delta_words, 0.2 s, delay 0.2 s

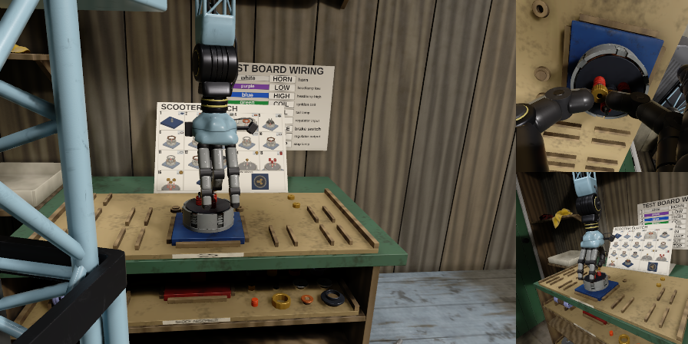R -93 286 852, 0 100 0, 27 0 -96, 12, tips 0 -21 158, 30 96 176, 0 14 160, -30 95 176. Camera 405, 1 28 96, 100 -4 0

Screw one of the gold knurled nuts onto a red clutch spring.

R left 1 down 7 tipaway 0 close 12t500504498i500500500m500494497r500500500
